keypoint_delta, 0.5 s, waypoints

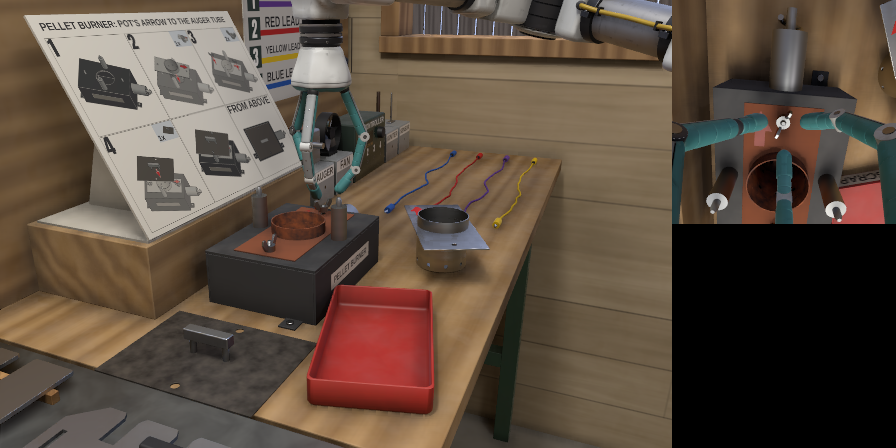R -21 257 869, 0 100 0, 65 0 -76, 35, tips 0 -24 200, 21 12 199, -20 12 200. Base. Camera 1236, 0 34 94, 100 0 0

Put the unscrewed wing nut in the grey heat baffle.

R500523501496500503503500496t500500500i500501500m499501500 B500501500
